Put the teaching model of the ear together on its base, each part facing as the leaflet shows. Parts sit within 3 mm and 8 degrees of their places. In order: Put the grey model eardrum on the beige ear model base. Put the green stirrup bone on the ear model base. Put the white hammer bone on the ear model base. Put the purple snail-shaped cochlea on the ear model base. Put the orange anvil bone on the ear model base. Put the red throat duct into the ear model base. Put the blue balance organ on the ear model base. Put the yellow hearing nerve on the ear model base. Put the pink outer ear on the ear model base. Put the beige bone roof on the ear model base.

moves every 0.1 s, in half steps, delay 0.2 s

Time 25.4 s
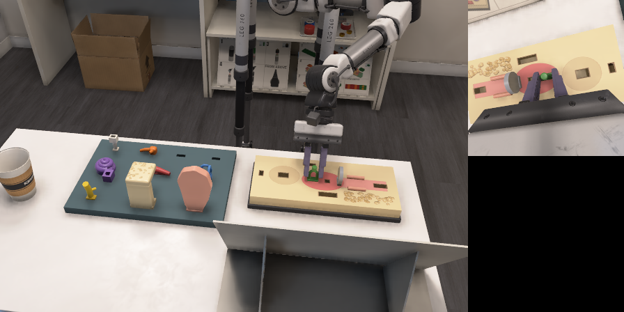C541 R546689451492584446401499514024e612622547

hold
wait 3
R500494500
R500482500502500500500
R498458500
R492436501
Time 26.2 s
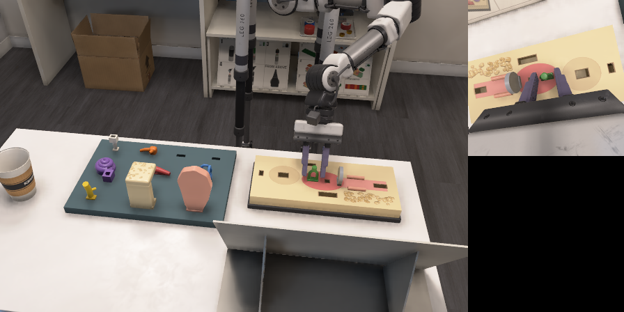C541 R546688451492584447401499514033e612621547

R463430508
R428440518500500500503
R405460524
R399476527
R395488527
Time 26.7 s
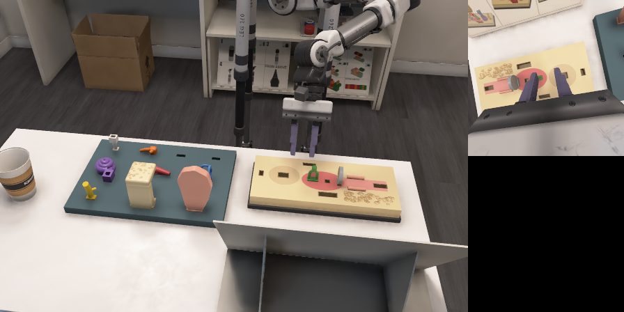C541 R536673454492584447401499514033e609613546

R393494528
R393498528498500500500
R393498528e431486452
R391500528e426486453
R393500528
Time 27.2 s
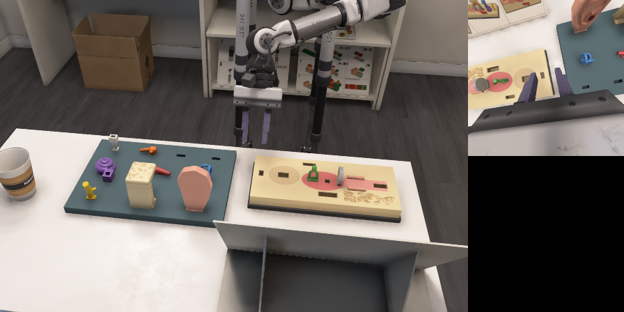C541 R504671462492584446401499513036e591608531

R393500528
R393500528
R393500528498500500500
R393500528
R393498529
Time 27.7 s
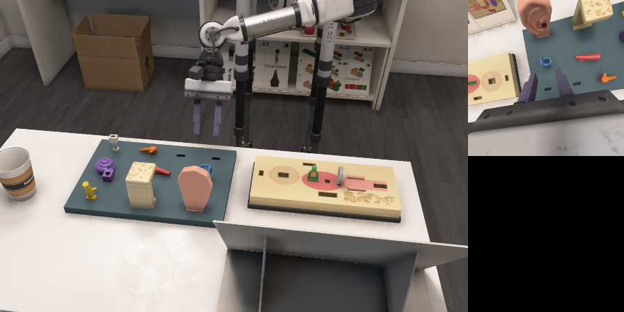C541 R476671470492584446401499513036e568607520

R393498528
R393500528
R393502528
R393504529498500500500
R393508529
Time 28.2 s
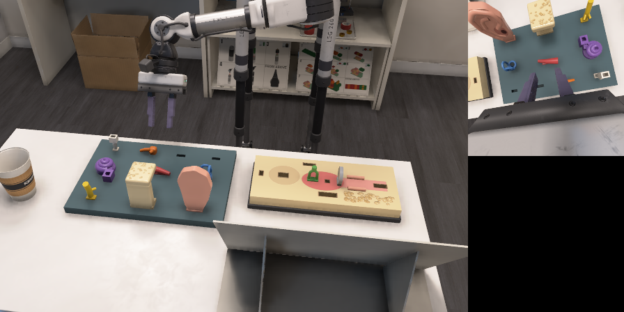C541 R447671478492584446401499513036e541609515

R397518527
R403528526
R424538520
R449544512
R477540506
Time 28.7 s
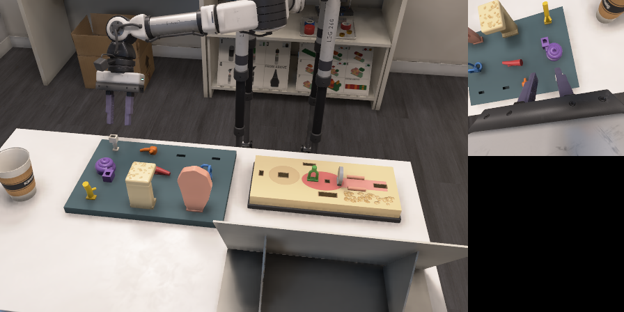C541 R422676485493584445401500513036e519614517

R492530503
R500516500
R500508500
hold
hold
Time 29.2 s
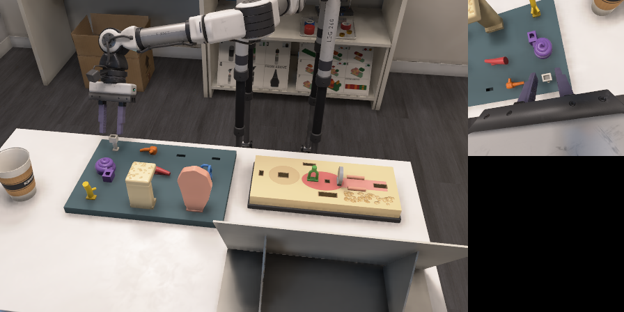C541 R418684486492583445401500513036e512619518

hold
R502508500
R502518500
R502526500
R500528500
R500524500
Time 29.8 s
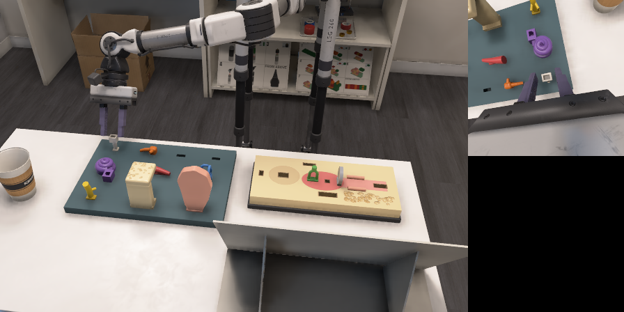C541 R418687486492583445401499513036e512621517

R500514500
R500506500
hold
hold
R500500500500502498464
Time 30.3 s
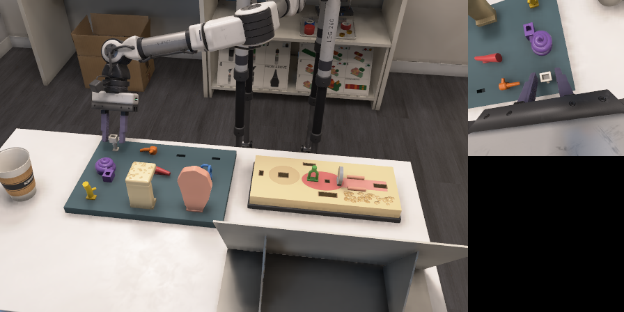C541 R418691486492583445401499513036e511623517

hold
R500498500500500500500
hold
R500500500
hold
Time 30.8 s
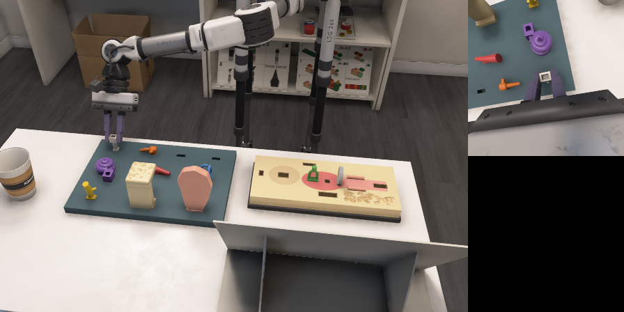C541 R418691486492583445401500514020e511623517

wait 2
R500488500
R500474500
R502450500500502500500
R504430499500506500500
R515412495500510500500
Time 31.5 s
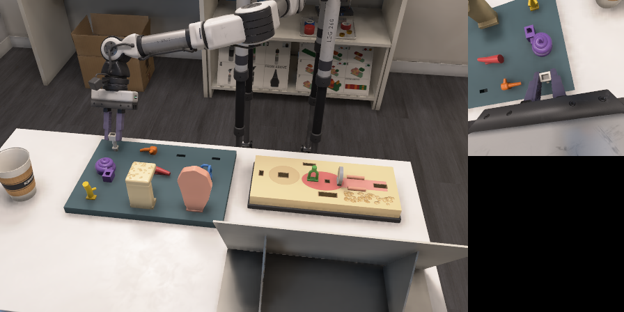C541 R418687486492583445401500514020e512620517

R533406491500514500500e553444500
R556420485500520500500e585446496
R578442479500526500500
R593470475500530500500
R599490472502532498500
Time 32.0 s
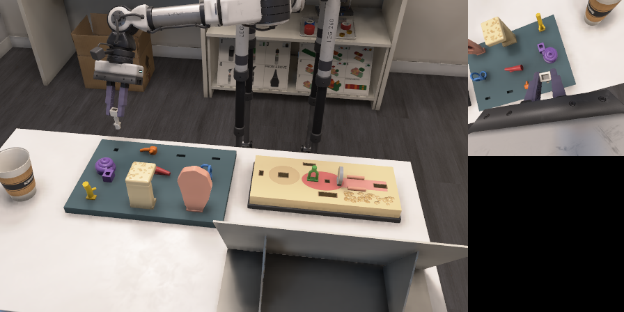C541 R425666484486583446403500525020e524609517

R601500471502534498500
R603502473500534500500
R603502473500532500500
R603502473500532500500
R603502473502532500500
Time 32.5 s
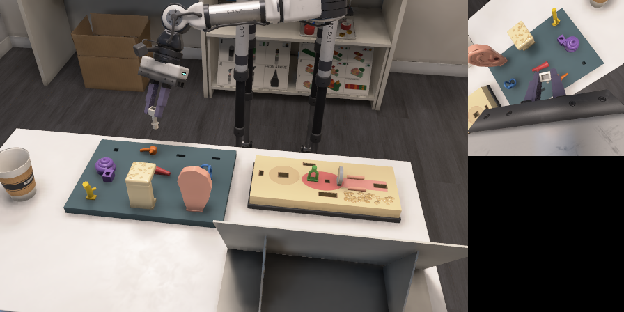C541 R454662476469583453417500555020e565609519

R603502473502534500500
R603500475500534500500
R603502475500532500500
R603500473500532500500
R603502473500534498500
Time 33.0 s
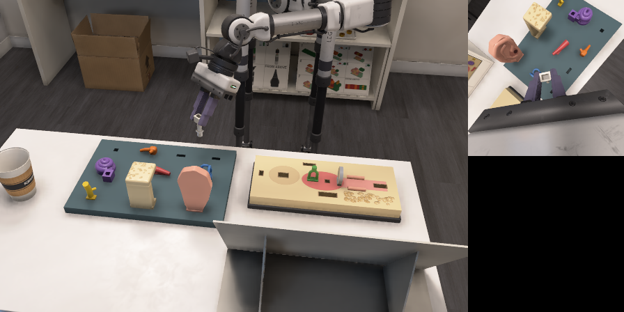C541 R479662469457583463435500576020e587616526

R603502475500534498500
R603502475500534500500
R603500475500534500500
R603502475500534498500
R605502475500532498500
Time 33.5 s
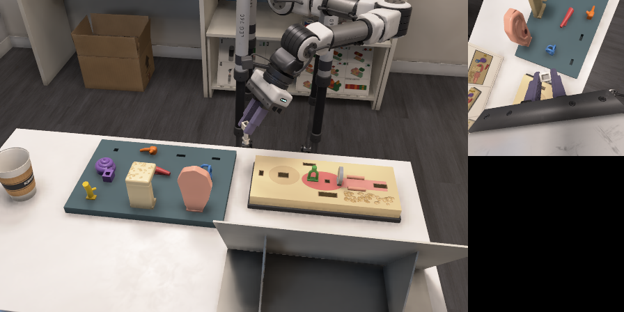C541 R507662462448582478461500592020e603628536

R605502475500532500500
R606502477500534500500
R604508477502534498500
R596528478502530498500
R582550481500526498500
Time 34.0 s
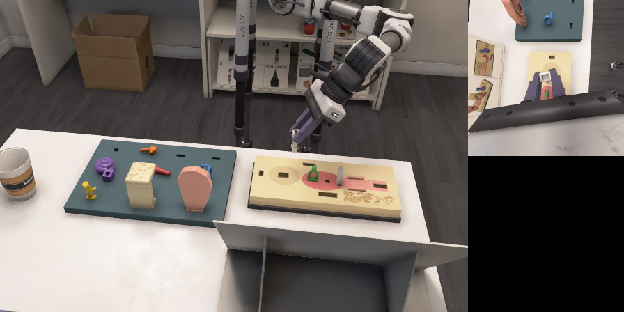C541 R535663455443582494491501600020e606635539

R555564487500520498500
R527564494500512498500
R508550497500506498500
R502532500
R500516500
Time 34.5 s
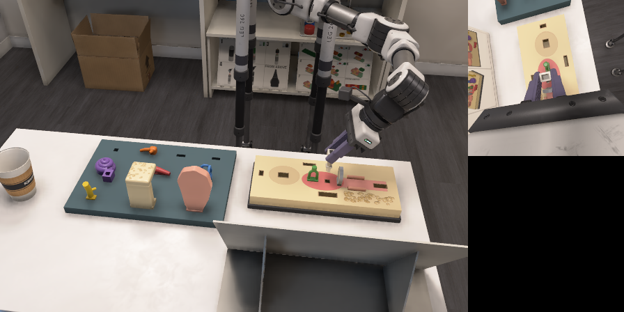C541 R554675451443582507512500599020e603640535

R500508500
hold
R500500500500502500500
hold
hold
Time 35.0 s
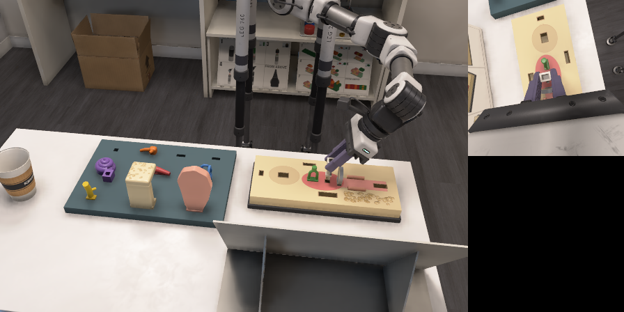C541 R554680451444582507513500599020e603642535

hold
R500504498
R500508498500500502500
R500510500
R502510500
R502512500
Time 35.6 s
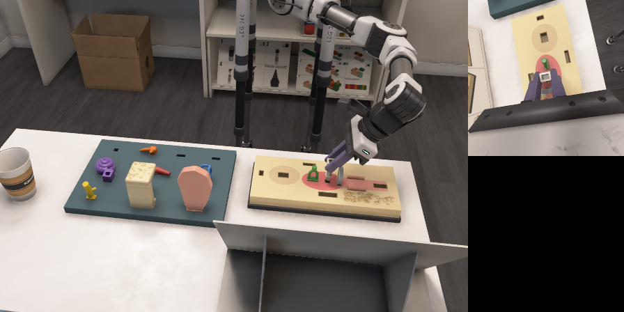C541 R554681451444582508514500599020e602643535

R500512500
R500512500
R500512500
R500512500
R500512500
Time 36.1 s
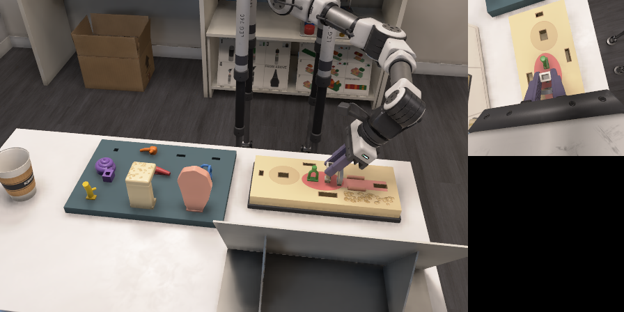C541 R554684451443582508514500599020e602645535

hold
hold
R500500500
hold
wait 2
R500500500500500500510
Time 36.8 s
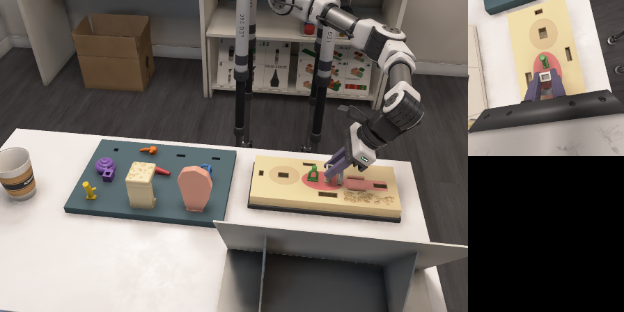C541 R554685451443582508514500599020e602645535

R500500500500500500508
hold
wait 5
R500490500
R496478499
R482460501500494500500
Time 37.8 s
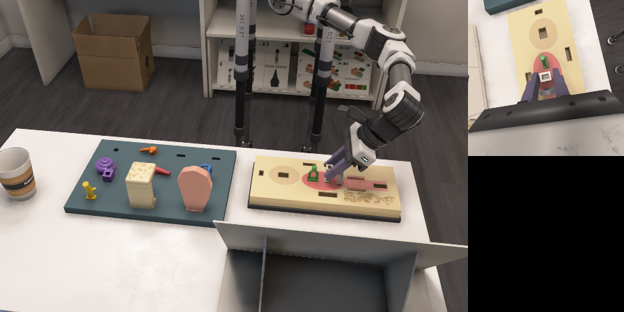C541 R554685451443582508514500599028e602645535

R462450504500488500500
R432456507498478500500
R404472507498470500540
R390486510500466502540
R388492510500464502540
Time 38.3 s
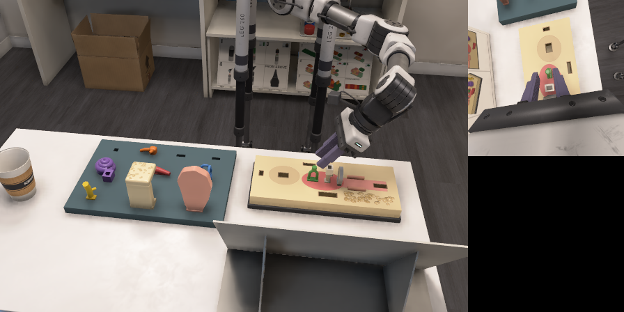C541 R543675452443582500502501600028e604641537

R388496510500464502535
R388498510498464500500
R388500510498464500500
R388500512500464502500
R388500512500464502500
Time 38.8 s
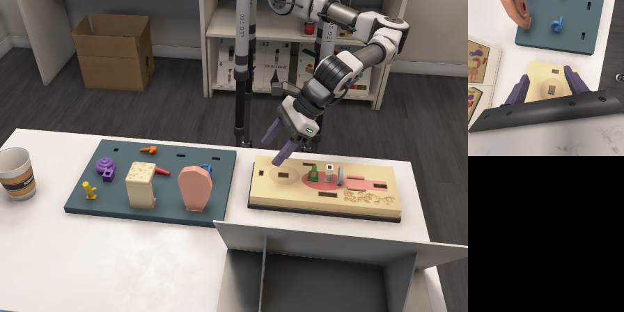C541 R516673454445582483472501596070e603638535

R390500512498466502500
R390498512498466502500
R392498509500464500500
R390498510500464500500
R392500511498464502500
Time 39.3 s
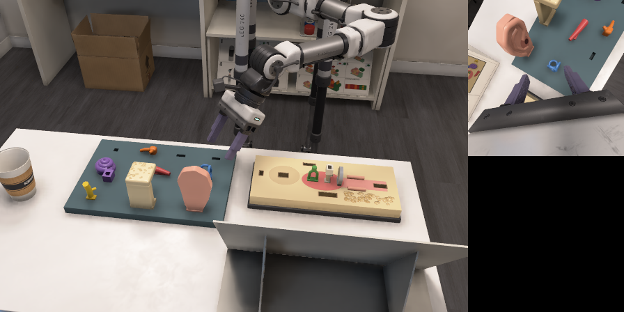C541 R486673458453582467443501582070e590628526

R392500511498464502500
R392498511500464500500
R391498514500464500500
R393500513498464500500
R393504513498464500500
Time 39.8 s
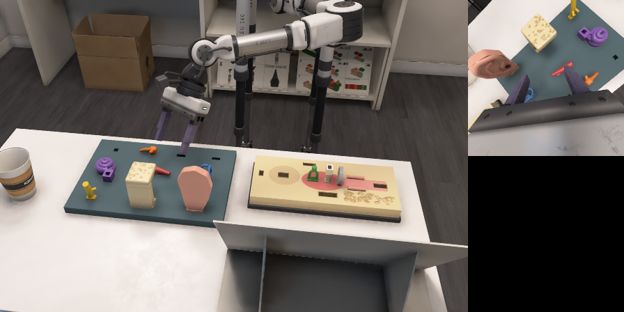C541 R457673461466582453419500559070e563620515

R393508513498464502500
R395516515498464502500
R401526514500466500500
R421538511500474500500
R446546507498482500500
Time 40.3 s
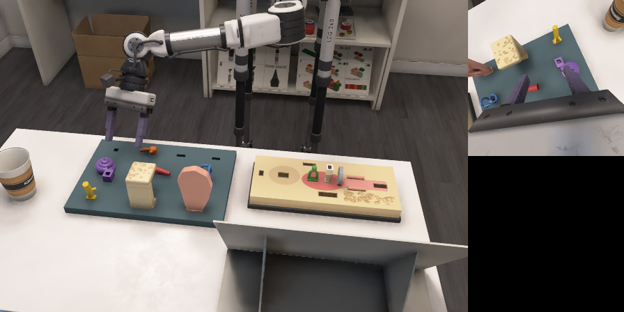C541 R428675465483581444404500529070e527621513

R476542502498490500500
R492532501500496500500
R500518498
R500510500
hold
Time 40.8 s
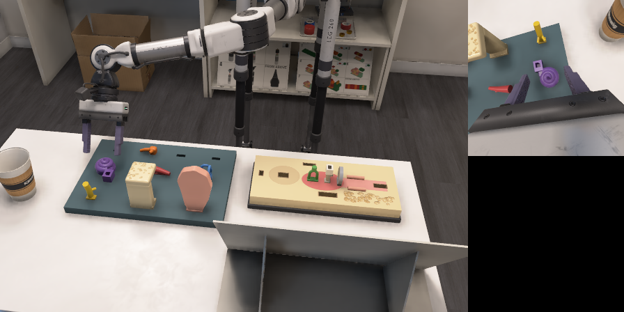C541 R416686467492581442401500514070e508628518

hold
hold
R500506500502500502500
R500516500
R500528498502498502500
R500534500
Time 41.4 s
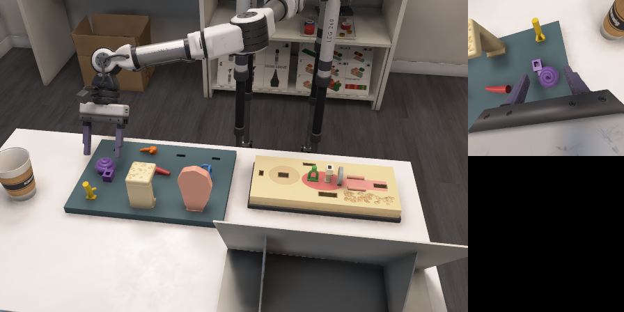C541 R416688467492582443401499514070e509629517

R500534500502500500500
R500528500
R500518500
R500510500
R500504500
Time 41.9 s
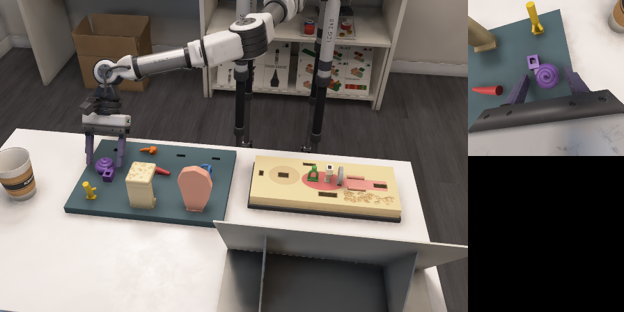C541 R416695467492583444401499513070e508632517

hold
R500500500500500500460
R500500500500500500460
R500500500500500500460
R500500500500500500460
R500500500500500500490
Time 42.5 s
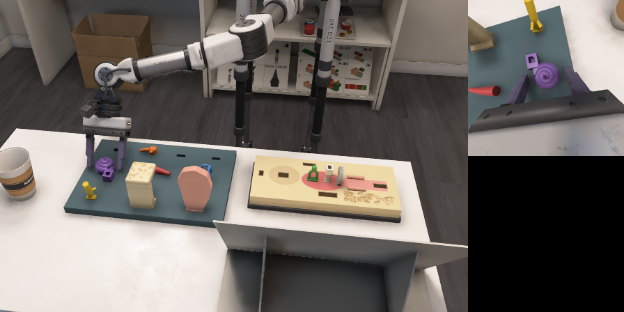C541 R416696467492583444401499513064e508633517

R500500500500500500490
R500500500500500500490
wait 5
R500488500
R500474502
R502448502
R508426499
R526410496
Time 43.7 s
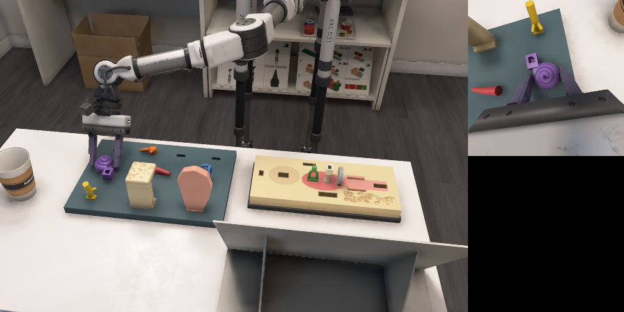C541 R416693467492583444401499513053e509630517

R546406495
R570418493
R588436492
R602458492
R608474491
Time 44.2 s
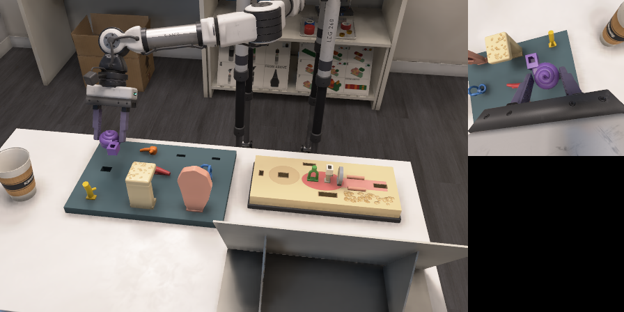C541 R427670466491582444401499514053e524617515

R612488488
R613496488500500498500
R614500490
R614500490
R612502490
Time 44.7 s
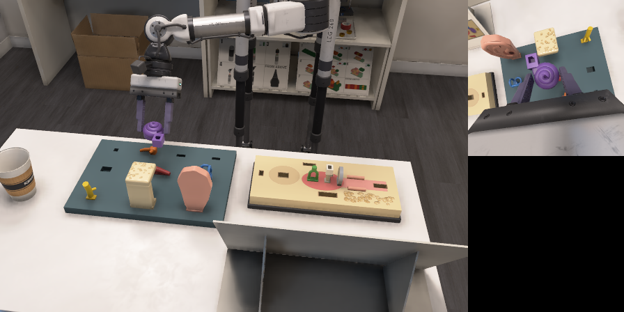C541 R457665463492582443401499514053e553613515

R612502490e600490532
R612500490
R614500490
R612504490500500500500
R612506490
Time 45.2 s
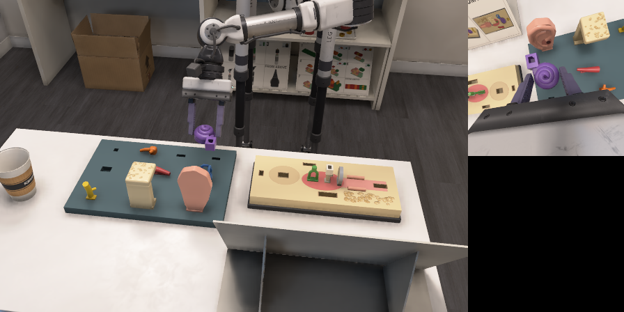C541 R484665460492582443401500514053e575611521

R610512490
R610522490
R602540492
R590554491
R562562494
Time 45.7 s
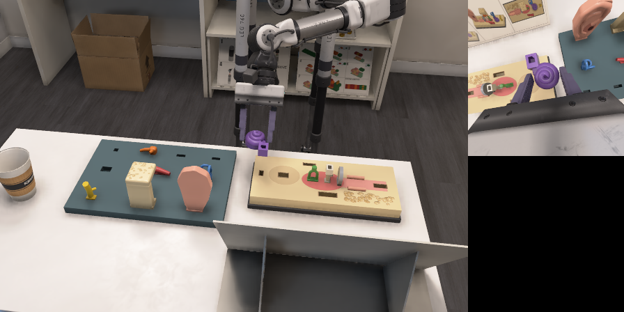C541 R514668457492582443401500514053e598614534

R536564498
R514550500
R504532499
R500518500
R500508500
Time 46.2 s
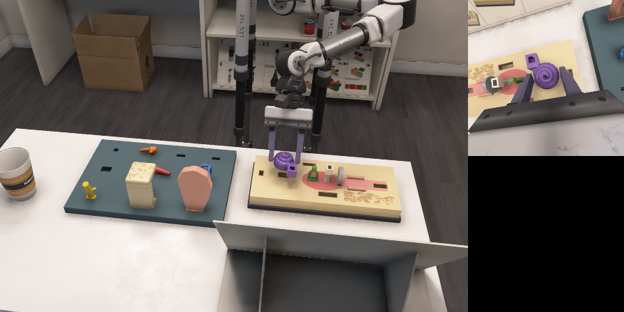C541 R528683455492582443401499514053e607623541

hold
hold
R500500500
R500502500
R500506498
R500508498
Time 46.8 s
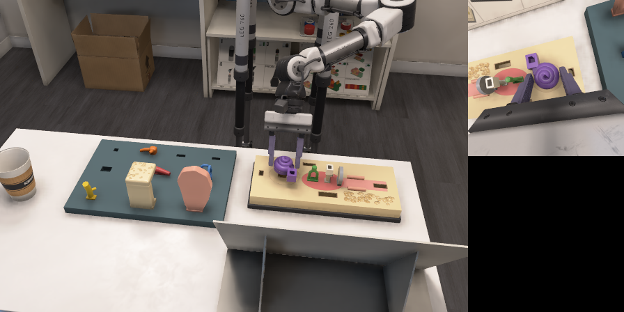C541 R529685455492582443401500514053e607625540

R502508498502500500500
R500508500
R500510500
R500512500
R500512500
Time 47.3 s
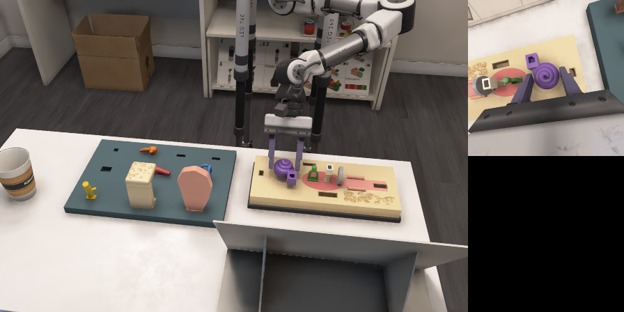C541 R529688455492582444401500514053e607626540

R500514500
R500510500
R500510500
R500510500
R500508500
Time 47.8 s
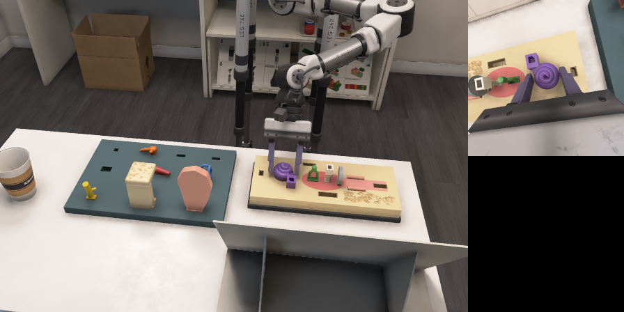C541 R529691455492582444401499514053e607628539

hold
hold
R500500500500500500500
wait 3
R500502500500500500510
R500502500500500500508
hold
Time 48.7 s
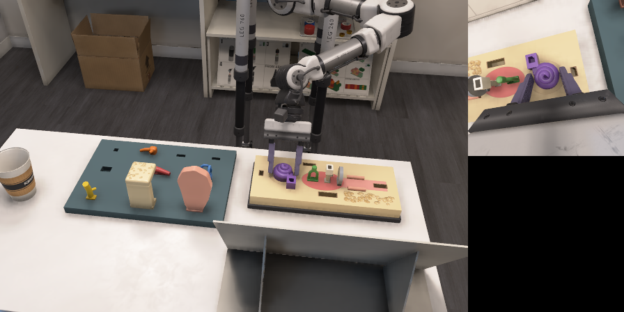C541 R529691455492582444401499513053e607628540

hold
hold
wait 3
R500492500
R500482500
R498460500
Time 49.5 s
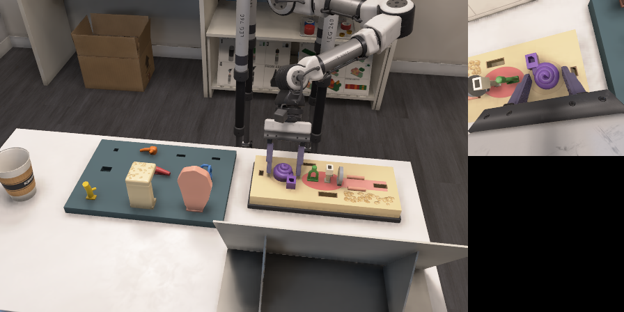C541 R529691455492582444401499513061e607628540

R490442502
R460442513
R427456522500500500503
R407474529
R402484530
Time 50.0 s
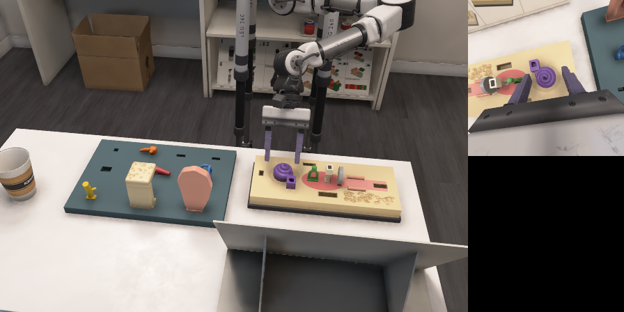C541 R525680456492582443401499513061e605623539

R400492531e433482452
R398496531502500500500
R400498532
R400500532
R400500530
